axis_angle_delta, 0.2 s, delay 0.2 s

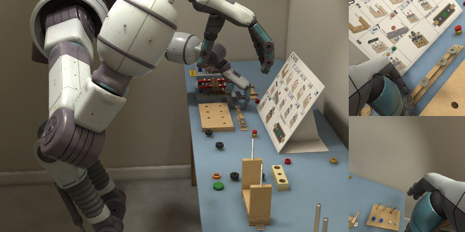R 470 -601 1352, 1 1 -100, 96 -26 1, 119, tips 21 -14 152, 30 130 154, 6 130 155. L 626 348 823, -1 0 -100, -94 33 1, 16, tips 21 -33 153, 23 -84 155, 9 -54 93. Base. Camera 331 -1613 1696, 0 91 -42, 100 -2 -3

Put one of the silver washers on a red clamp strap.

right position: 0.0 0.0 0.0; thumb: 0.0 0.0 0.0; index: 0.0 0.0 0.0; middle: 0.0 0.0 0.0
left position: 0.0 0.0 -0.2; gripper: 1.7; thumb: 0.0 0.0 0.0; index: 0.0 0.0 0.0; middle: 0.0 0.0 -0.1
base: 0.0 0.0 0.0
